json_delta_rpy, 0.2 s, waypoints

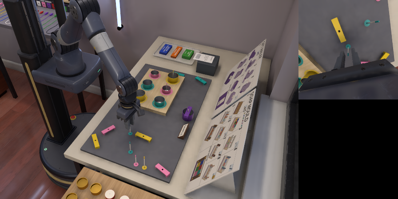R 517 -221 77, 0 0 -100, -17 -99 0, 23. Base. Camera 915 -949 971, -29 69 -67, 92 38 0

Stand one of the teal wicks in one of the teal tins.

{"arm": {"position": {"x": 0.3, "y": 0.8, "z": 0.3}, "rotation": {"roll": 0.2, "pitch": -0.4, "yaw": 0.0}, "grip": 0.00}, "base": {"forward": 0.0, "left": 0.1, "turn_left": 0.0}}
